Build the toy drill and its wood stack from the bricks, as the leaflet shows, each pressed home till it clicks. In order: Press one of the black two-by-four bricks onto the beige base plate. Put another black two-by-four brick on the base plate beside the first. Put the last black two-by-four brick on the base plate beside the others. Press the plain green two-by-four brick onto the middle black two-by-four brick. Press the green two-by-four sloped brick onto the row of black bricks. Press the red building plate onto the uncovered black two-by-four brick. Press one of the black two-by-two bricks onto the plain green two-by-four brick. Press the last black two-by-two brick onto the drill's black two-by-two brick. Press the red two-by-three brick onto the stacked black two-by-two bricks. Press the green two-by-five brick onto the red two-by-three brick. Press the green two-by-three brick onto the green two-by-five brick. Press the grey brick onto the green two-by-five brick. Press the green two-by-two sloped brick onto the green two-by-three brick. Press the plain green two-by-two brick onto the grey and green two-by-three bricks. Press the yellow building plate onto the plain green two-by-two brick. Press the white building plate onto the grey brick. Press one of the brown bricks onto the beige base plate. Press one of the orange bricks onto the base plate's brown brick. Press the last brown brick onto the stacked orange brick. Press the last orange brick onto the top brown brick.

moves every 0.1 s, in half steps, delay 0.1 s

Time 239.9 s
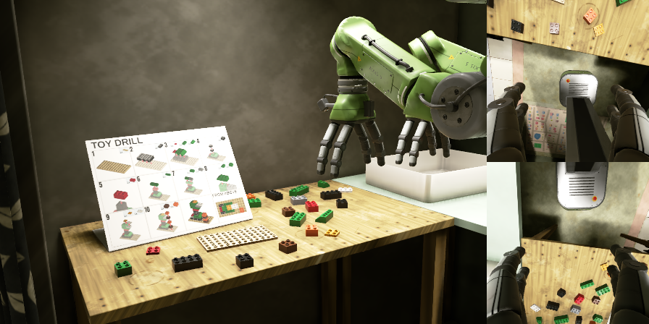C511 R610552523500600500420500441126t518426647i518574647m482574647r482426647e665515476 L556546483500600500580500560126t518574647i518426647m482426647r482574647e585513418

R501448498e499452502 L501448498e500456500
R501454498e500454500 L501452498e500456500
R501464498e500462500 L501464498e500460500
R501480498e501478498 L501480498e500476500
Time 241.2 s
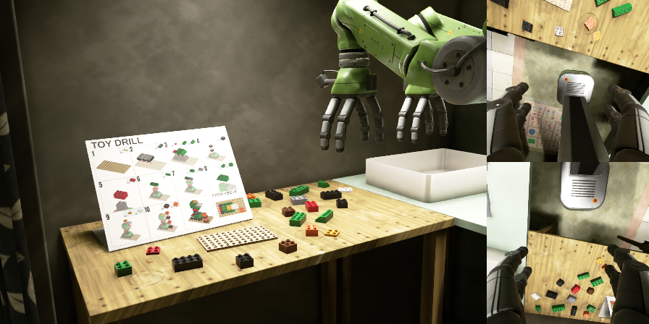C511 R610539528500600500425500433118t518433647i518567647m482567647r482433647e663501478 L556535483500600500573500569118t518567647i518433647m482433647r482567647e585500418

R523480591502450501500t500506500i500496500m500496500r500504500 L514504505500436500500t500494500i500504500m500504500r500496500e500508500
R531478594502446501500t500505500i500496500m500496500r500504500e473488554 L516504505500434500500t500495500i500504500m500504500r500496500e500506500
R535478595503446500500t500497501i500494501m500494501r500506501e477492560 L515504503500434500500t500504500i500505500m500505500r500495500e501504498
R539478593503446500500t500506502i500480501m500480501r500520501e481486560 L515506503500432500500t500494501i500519500m500519500r500481500e501504498
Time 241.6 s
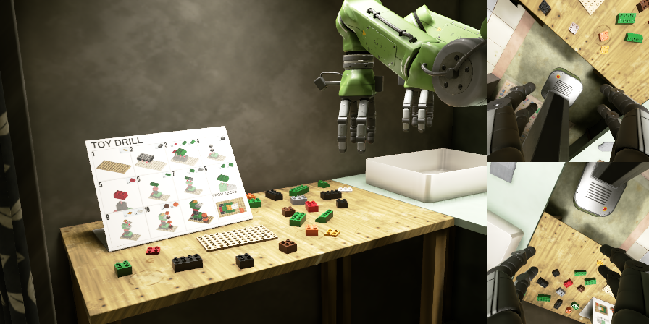C511 R614536544500600499448499414100t518443647i518558647m482558647r482442647e657498488 L559536484500600500542500591100t518557647i518442647m482442647r482558647e585501418

R542474592503446500500t500500499i500499500m500499500r500501500e485476561 L516502505500432500500t500499500i500501500m500501500r500499500e500506500
R542474592503446500500t500507500i500494500m500494500r500506500e490476565 L518504503500432500500t500492500i500506500m500506500r500494500e500508500
R541472589503446500500t500499499i500509499m500509499r500491499e491474567 L515504503500432500500t500501499i500492499m500492499r500508499e500506500
R541472589503448500500 L515506503500434500500e500506500
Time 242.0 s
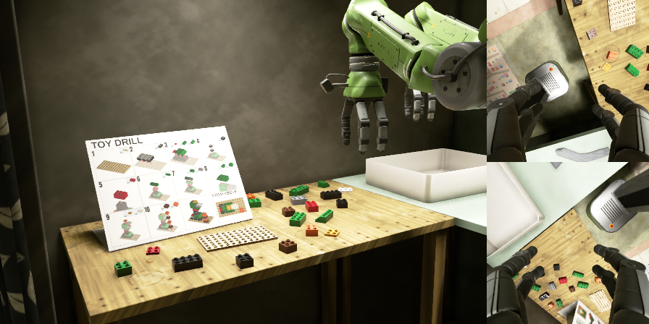C511 R623531567500600499491499400088t518446647i518549648m482549648r482451648e653493501 L562537486500600500486500599088t518554647i518450647m482450647r482550647e585503418

R541472587503450500500 L515504503500434500500e500506500
R540474578503454500500 L515504503500432500500i500497500m500497500r500503500e499506502
R535478567502462501500e502484531 L515504503500432500500e499504502
R530482554502470501500 L514504501501432498500e500504500
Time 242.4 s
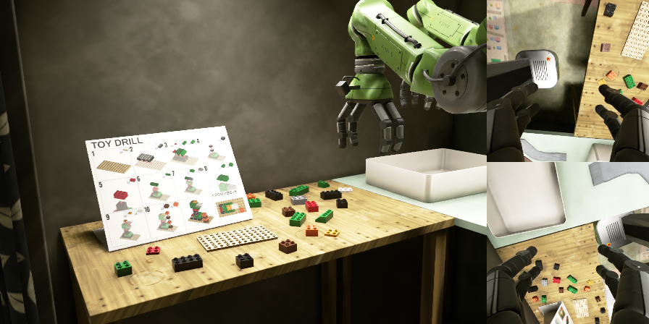C511 R632525586500600499527499404094t518445647i518555647m482555647r482445647e653485516 L565538487499600500441500580094t518555647i518445646m482445646r482555646e585504418

R525486540501478498500e504474535 L514504501501434498500e499504502
R516490526503486500500e502482521 L513504502500432500500e499506504
R509494514503492500500e502492511 L513504502500432500500e499504504
L513504502500432500500e500506503
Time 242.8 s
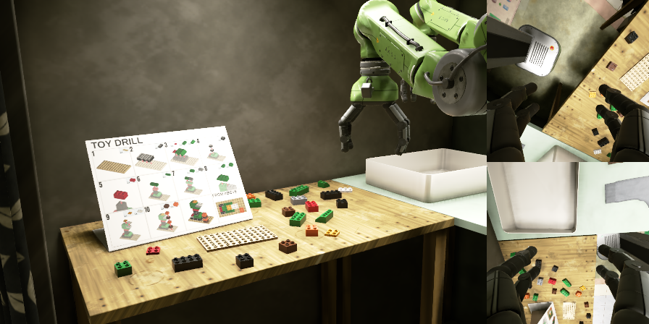C511 R637522596500600499543499410094t518445647i518555647m482555647r482445647e654481523 L568539488500600500409500542095t518555647i518445647m482445647r482555647e585505418

L515504503500434500500e499506504
L515506503500434500500e499506504
R500498497 L515504503501432498500e500504503
L513504502501432498500e500504503
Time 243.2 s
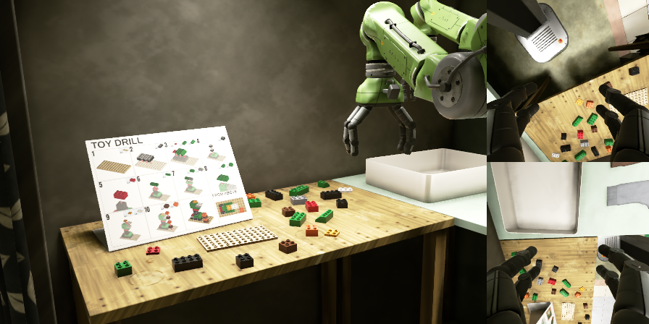C511 R638522597500600500545500411094t518445647i518555647m482555647r482445647e654480524 L571541489499600500400499493095t518555647i518445647m482445647r482555647e585506419

L513504502500434500500e500504503
L513504502500434500500e500504503
L513504502500432500500e500504503
L516506502500432500500e500506503
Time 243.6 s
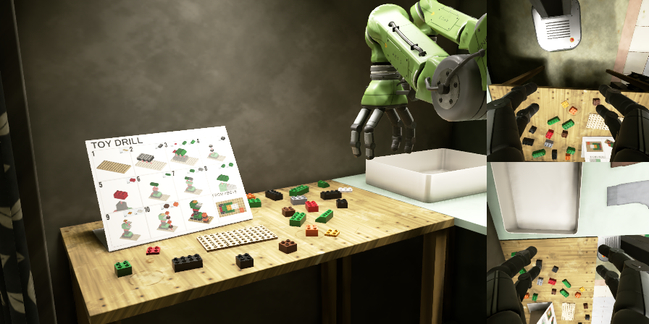C511 R638522597500600500545500411094t518445647i518555647m482555647r482445647e654481524 L574542490500600500416500446095t518555647i518445647m482445647r482555647e585507419

Re499498502 L515504503501432498500e499508504
L513504502501432498500
L513504502500432500500
L515504503500434500500
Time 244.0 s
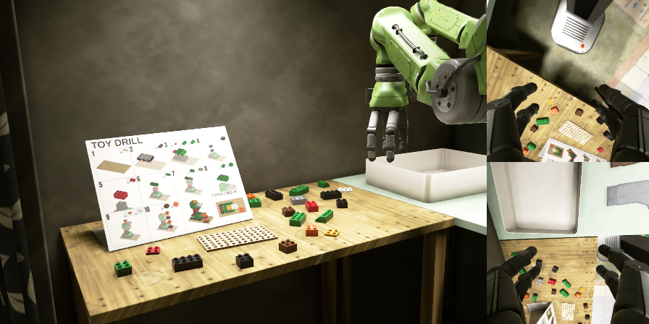C511 R638522597500600500545500411094t518445647i518555647m482555647r482445647e654481524 L577543491500600500447500415095t518555647i518445647m482445647r482555647e585508420

L515504503502434501500
L513504502502440501500
L512504501501446498500
L507502500501456498500
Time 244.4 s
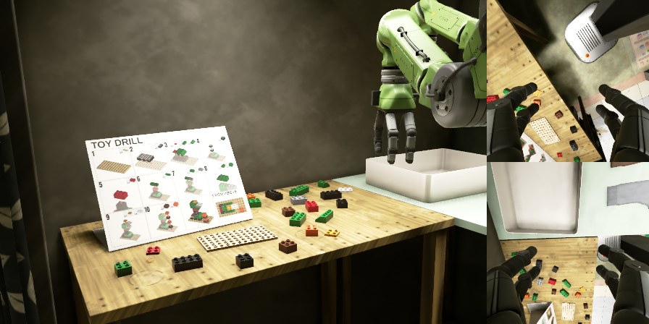C511 R638522597500600500545500411094t518445647i518555647m482555647r482445647e654481524 L581544493499600500499500400095t518555647i518445647m482445647r482555647e585509421

L506502499500466500500
L506500499500476500500
L504500498501484498500
hold
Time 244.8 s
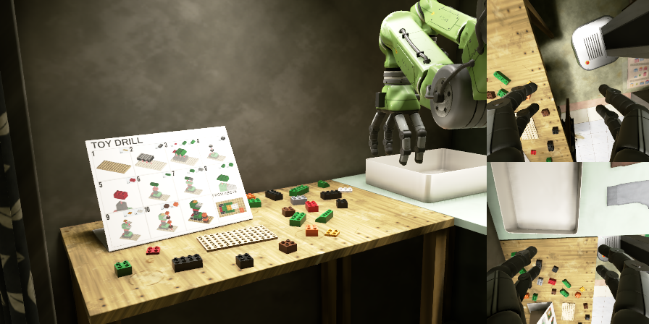C511 R638522597500600500545500411094t518445647i518555647m482555647r482445647e654481524 L582545493500600500525500403095t518555647i518445647m482445647r482555647e585510421

hold
hold
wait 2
R501496496 L501498496
hold
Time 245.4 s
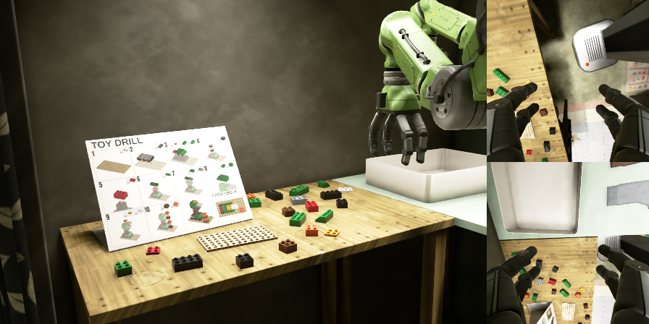C511 R638522597500600500545500411094t518445647i518555647m482555647r482445647e654481524 L582545493500600500528500404095t518555647i518445647m482445647r482555647e585510421

hold
R499498494
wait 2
B505500503
B514501509
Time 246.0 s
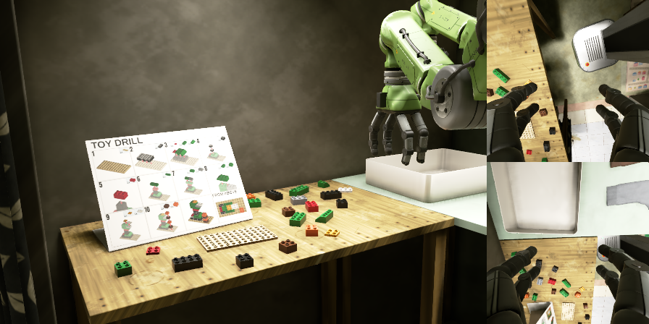C511 R638522596500600500545500411094t518445647i518555647m482555647r482445647e654480524 L582545493500600500528500404095t518555647i518445647m482445647r482555647e585510421

B524503516
L492502504 B533504522
B541505527
B546506530
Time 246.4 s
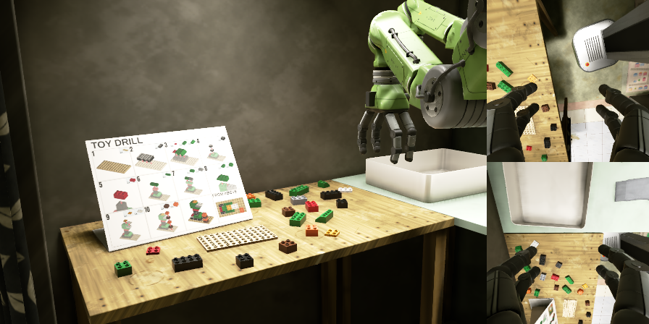C511 R629521600499600500548501412094t518445647i518555647m482555647r482445647e644480531 L577544495500600501532501405095t518555647i518445647m482445647r482555647e580510426

B550506533
B552506534
B552506535
L503498494 B550507533
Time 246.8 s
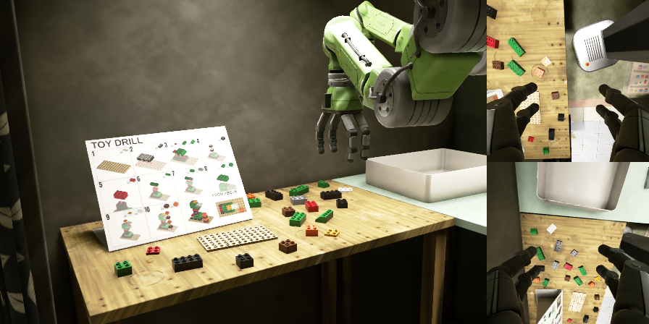C511 R597522615500600500556500417094t518445647i518555647m482555647r482445647e619480546 L555545505500600500540500408095t518555647i518445647m482445647r482555647e565510435

B546506531
B541505527
B533504522
R506496495 B525503516
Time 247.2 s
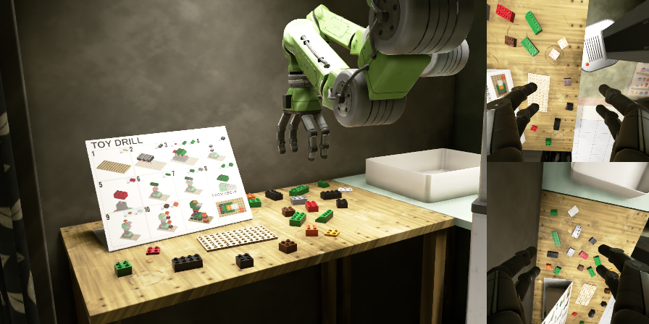C511 R561522626500600500564500423094t518445647i518555647m482555647r482445647e594480558 L531545512500600500550500413095t518555647i518445647m482445647r482555647e551510442

B515501510
hold
hold
hold
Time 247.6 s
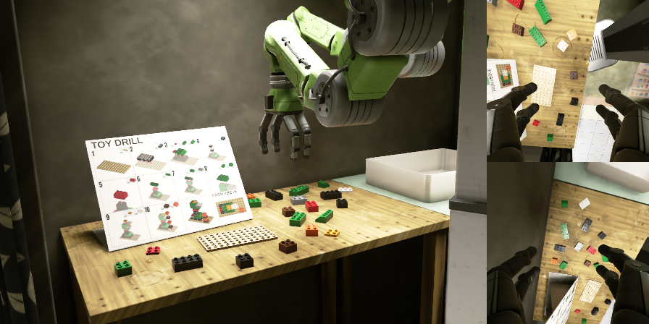C511 R550522628501600500567500425094t518445647i518555647m482555647r482445647e585480562 L523545514501600500553500415095t518555647i518445647m482445647r482555647e546510445

hold
hold
hold
hold
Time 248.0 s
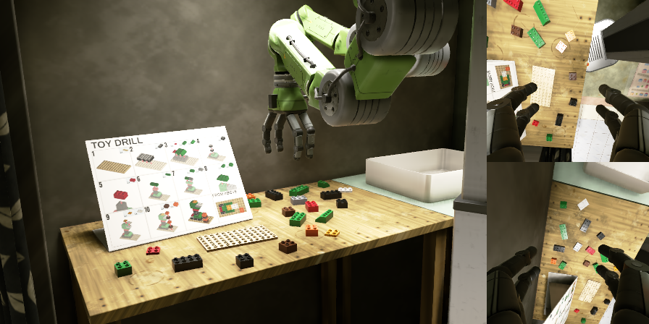C511 R552522628500600500566500425094t518445647i518555647m482555647r482445647e585480562 L525544513500600500552500415095t518555647i518445647m482445647r482555647e546510445

hold
hold
R505498493t500502500 L502498496t500498500i500501500m500501500r500499500
R505508493500502500500t500508500i500495500m500495500r500505500 L492504493500506500500t500493500i500505500m500505500r500495500
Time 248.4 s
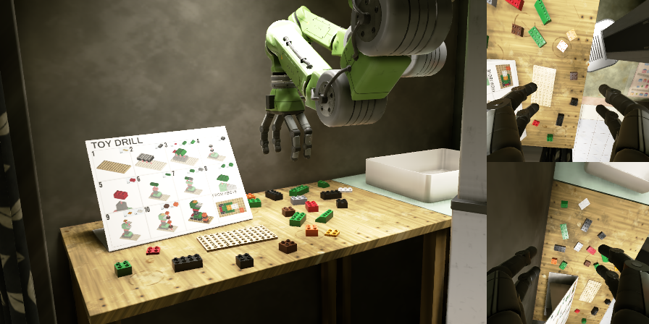C511 R550522628500600500567500425094t518445647i518555647m482555647r482445647e585480562 L524545514500600500553500415095t518555647i518445647m482445647r482555647e546510445

R505520493500504500500t500513500i500489500m500489500r500511500 L478512492500514500500t500494500
R511542491500508500500t500510500i500489500m500489500r500511500 L458522490500526503500t500497500i500505500m500505500r500495500
R517562486500514500500t500506500i500489500m500489500r500511500 L440534487498538504500i500504500m500504500r500496500
R525582480500518500500t500503500i500488500m500488500r500512500 L422544480498550504500e494510502
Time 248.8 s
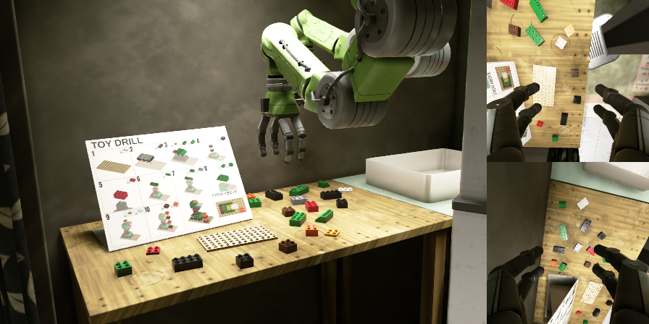C511 R552527627500600500564500423074t518456647i518546647m482546647r482454647e586484561 L519547513500600500543500410084t518549647i518449646m482449646r482551646e546511445

R530592476500520500500t500503500i500488500m500488500r500512500 L414552477499558506500t500498500
R531598475500520500500t500505500i500495500m500495500r500505500 L413556472501564507500t500497500i500509500m500509500r500491500
R530598476501520502500i500496500m500496500r500504500 L414556469501566507500t500499500i500501500m500501500r500499500
R531600478501520502500t500505500 L416556463502566506500i500499500m500499500r500501500
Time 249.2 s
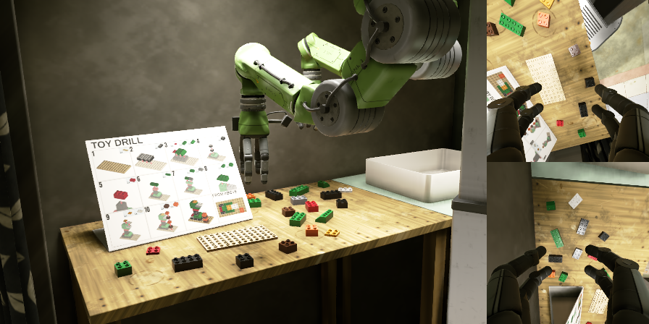C511 R557544624500600500554500416059t518459647i518535647m482535647r482465647e591498555 L504557509497600499509500400081t518549647i518452646m482452646r482548646e544515446

R529600479500520500500t500505500 L416556457502566506500
R528598477500520500500t500502499i500496499m500496499r500504499 L419556450502564506500
R528596477502520499500t500508498i500487497m500487497r500512497e517536471 L422554445502564506500
R528588480502518499500t500502500i500499500m500499500r500501500e517532473 L425552439502566506500e496504498
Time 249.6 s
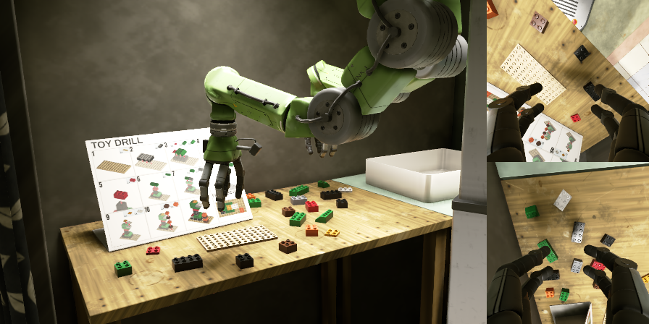C511 R564568619500600499539500408050t518466647i518532647m482532647r482468647e595511549 L483570500495600503456501410080t518548647i518453647m482453647r482547647e543518446

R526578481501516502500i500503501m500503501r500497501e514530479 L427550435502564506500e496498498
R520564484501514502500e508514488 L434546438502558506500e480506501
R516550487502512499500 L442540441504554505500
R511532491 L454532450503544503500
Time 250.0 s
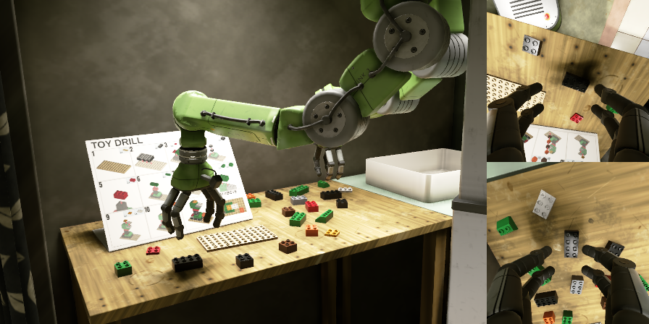C511 R569586615500600500527500404047t518468647i518531647m482531647r482469647e598516544 L468581488494599508420501439080t518548647i518453646m482453646r482547646e539519446

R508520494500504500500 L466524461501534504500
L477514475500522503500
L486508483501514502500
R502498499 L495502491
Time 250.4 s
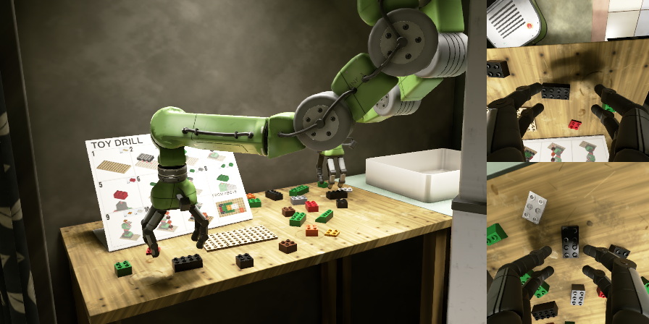C511 R570591614500600500524500403047t518468647i518531647m482531647r482468647e599517543 L460587479496599511407500463080t518548647i518453646m482453646r482548646e535519446

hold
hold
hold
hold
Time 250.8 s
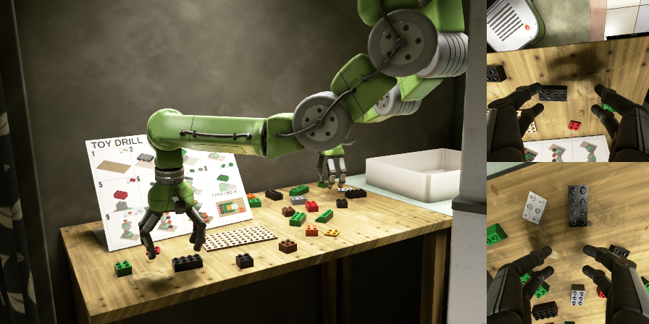C511 R570591614500600500524500403047t518468647i518531647m482531647r482468647e599517543 L459587478496599512406500465080t518548647i518453646m482453646r482548646e535520446

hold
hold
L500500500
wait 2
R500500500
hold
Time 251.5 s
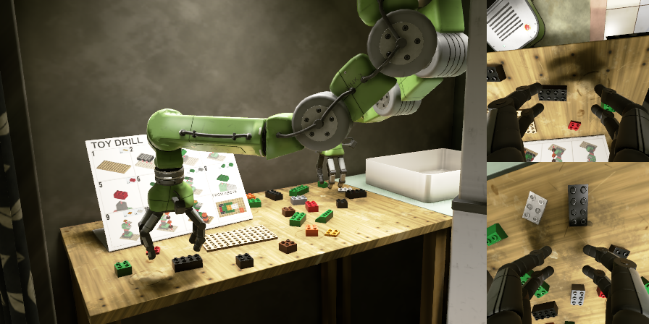C511 R570591614500600500524500403047t518468647i518531647m482531647r482468647e599517543 L459588479496599512406500465080t518548647i518453646m482453646r482548646e534520446

R507498499
R514498499
R529498497
R544500498
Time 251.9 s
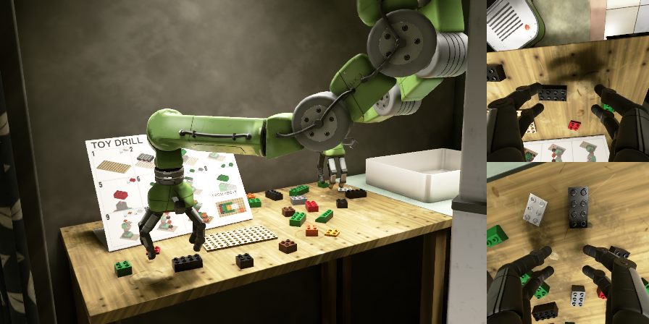C511 R572591614500600500524500403047t518468647i518531647m482531647r482468647e599517543 L459588479496599512406500465080t518548647i518453646m482453646r482548646e534520446

R558500499500498500500
R566498498
R561498499
R550500498
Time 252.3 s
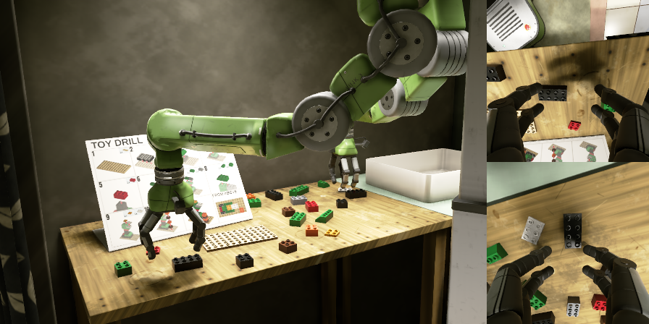C511 R581591614500600500525500403047t518468647i518531647m482531647r482468647e603518540 L459588479496599512406500465080t518548647i518453646m482453646r482548646e534520446

R536500500502498499500
R524498498
R514498499
hold
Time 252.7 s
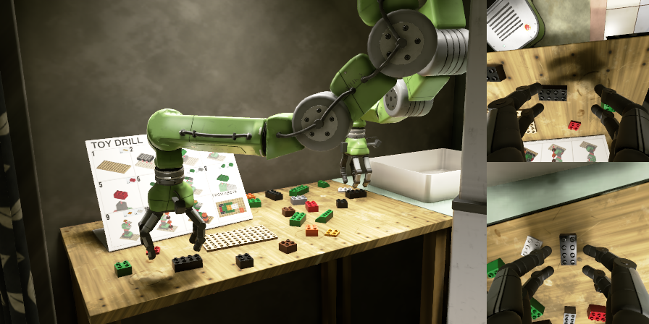C511 R591591614500600500525500403047t518468647i518531647m482531647r482468647e605518539 L459588479496599512406500465080t518548647i518453646m482453646r482548646e534520446

hold
hold
R502506499
R503512497
R503522497
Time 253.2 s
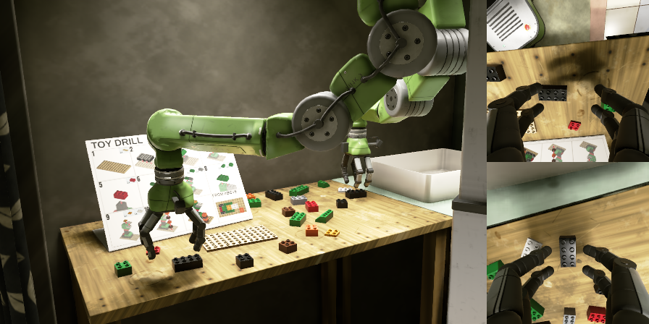C511 R592591614500600500525500403047t518468647i518531647m482531647r482468647e605518539 L459588479496599512406500465080t518548647i518453646m482453646r482548646e534520446

R504530499
R504528499
R502522499
R500514497
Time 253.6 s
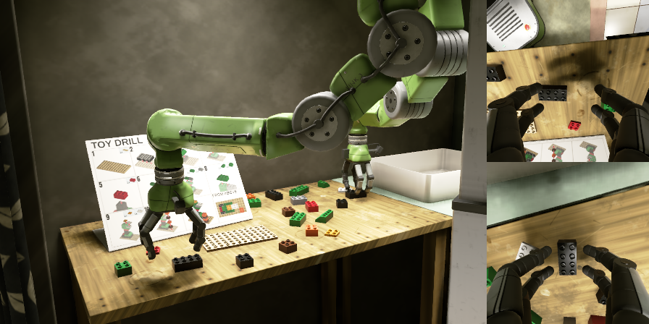C511 R592597614500600500525500403048t518468647i518531647m482531647r482468647e605519540 L459588479496599512406500465080t518548647i518453646m482453646r482548646e534520446

R500508497
R502502499
hold
hold
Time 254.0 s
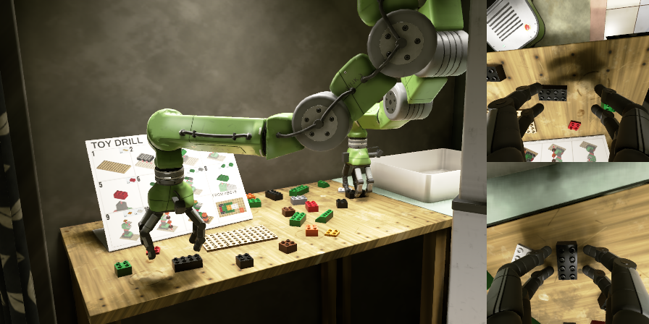C511 R592599614500600500525500403048t518468647i518531647m482531647r482468647e605520540 L459588479496599512406500465080t518548647i518453646m482453646r482548646e534520446

Rt500506500i500494500m500494500r500506500
Rt500512500i500488500m500488500r500512500
Rt500512500i500488500m500488500r500512500
Rt500504499i500494499m500494499r500506499
Rt500511496i500483494m500483494r500517494
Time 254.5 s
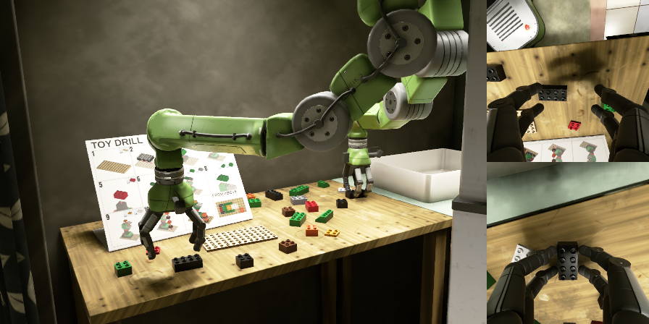C511 R592599614500600500525500403032t518476647i518524647m482524647r482476647e605520540 L459588479496599512406500465080t518548647i518453646m482453646r482548646e534520446

Rt500520492i500471487m500471487r500529487
R502492499t500524489i500466483m500467483r500534483
R500482497m500467483
R491466489500496500500
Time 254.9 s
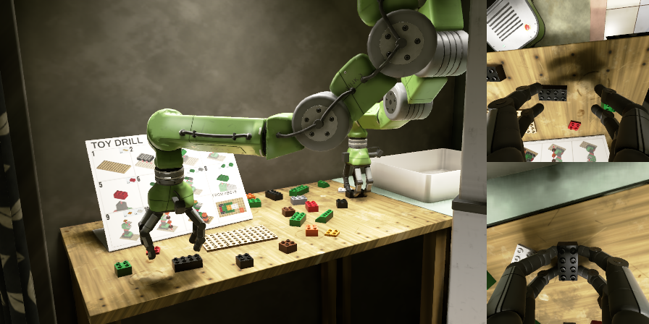C511 R592599614500600500525500403026t518479646i518521646m482521646r482479646e605520540 L459588479496599512406500465080t518548647i518453646m482453646r482548646e534520446

R477452478498488501500e498498478 Le500498500
R457450463500478500500
R436466443500470500500
R423482431498464501500
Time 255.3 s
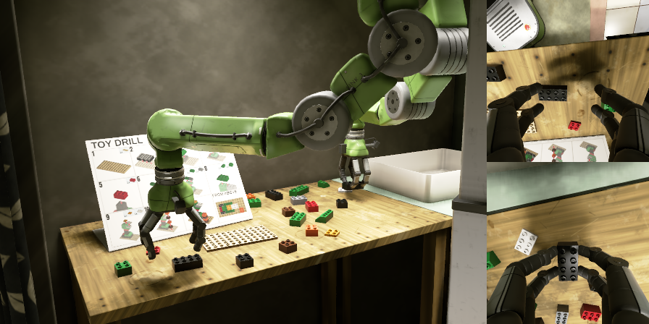C511 R589591611500600500531500405025t518480646i518521646m482521646r482479646e605519535 L459588479496599512406500465080t518548647i518453646m482453646r482548646e534519446

R421494430498462501500
R421498430500460500500
R421500430500460500500
R421500430498462501500
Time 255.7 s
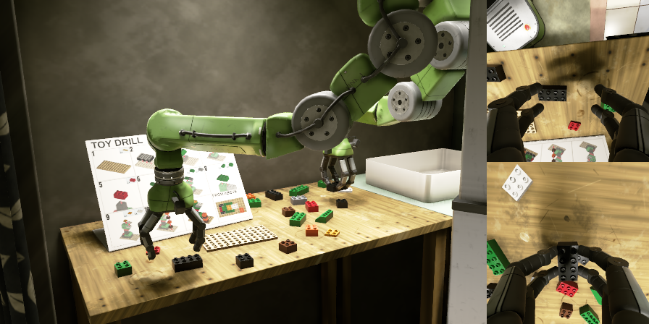C511 R573588597500600501555500416025t518480646i518521646m482521646r482479646e605519526 L459588479496599512406500465080t518548647i518453646m482453646r482548646e534519446

R421500430498462501500
R421500430498462501500
R422500429498460501500
R419500429497460503500
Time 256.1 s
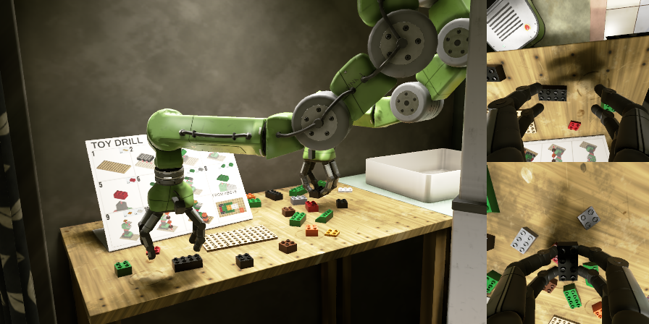C511 R556588583501600501576500435025t518480646i518521646m482521646r482479646e604519523 L459588479496599512406500465080t518548647i518453646m482453646r482548646e534519446

R421500430497462503500
R421500430500462503500
R421500430500462503500
R419500429498462501500
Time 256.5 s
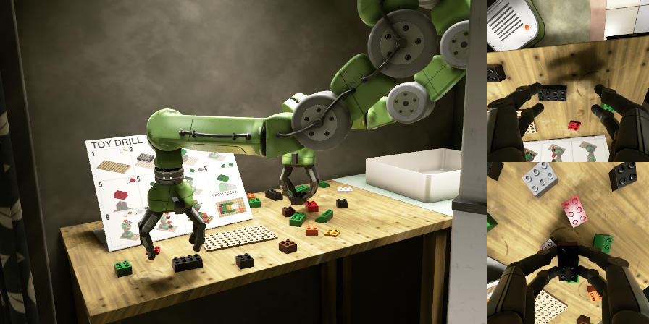C511 R536588566501600501593500463025t518480646i518521646m482521646r482479646e601519524 L459588479496599512406500465080t518548647i518453646m482453646r482548646e534519446

R421500430498462501500
R421500430498460501500
R421498430498460501500
R421498430498462501500
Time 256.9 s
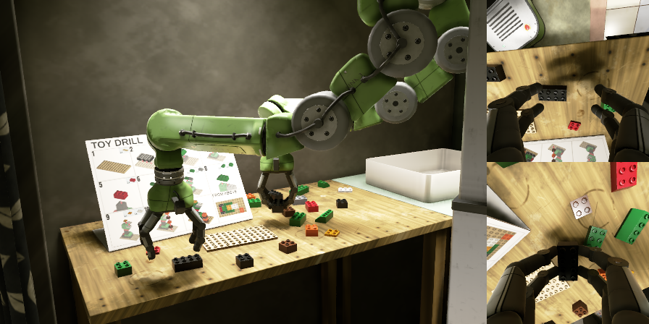C511 R519588551501600501600499491025t518480646i518521646m482521646r482479646e591519525 L459588479496599512406500465080t518548647i518453646m482453646r482548646e534519446

R419500432498462501500e435480496
R424502435498464501500
R430506438500466503500
R443514448500470503500
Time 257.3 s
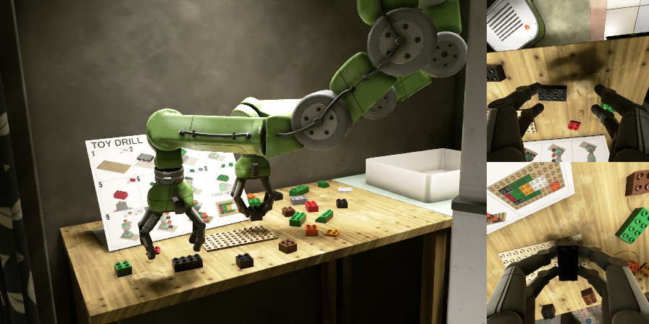C511 R502589537501600501598499519025t518480646i518521646m482521646r482479646e577515524 L459588479496599512406500465080t518548647i518453646m482453646r482548646e534519446

R457522463498478501500
R474526477498488501500
R490522490500494503500
R499514496
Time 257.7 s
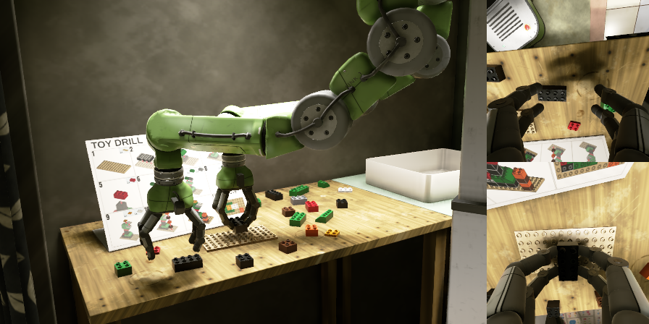C511 R492593528501600501594499535025t518480646i518521646m482521646r482479646e567514522 L459588478496599512406500465080t518548647i518453646m482453646r482548646e534519446

R503506500
hold
hold
L503498500
